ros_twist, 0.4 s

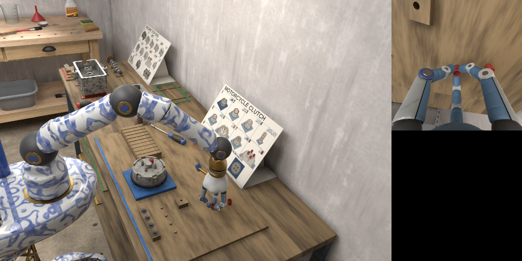R 534 -326 59, 0 -1 -100, 93 -37 1, 11, tips 0 -12 146, 11 6 146, -14 7 146. Base. Camera -36 -923 919, 51 66 -56, 82 -57 7

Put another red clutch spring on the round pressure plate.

twist: {linear: {x: -0.025, y: 0.048, z: 0.198}, angular: {x: -0.01, y: -0.01, z: 0.09}}
gripper: {position: 0.000}
thumb: {thumb_x: 0.000, thumb_y: 0.007, thumb_z: -0.005}
index: {index_x: -0.008, index_y: -0.002, index_z: -0.005}
middle: {middle_x: 0.007, middle_y: -0.004, middle_z: -0.007}
cmd_vel: {linear: {x: 0.000, y: 0.000}, angular: {z: 0.000}}
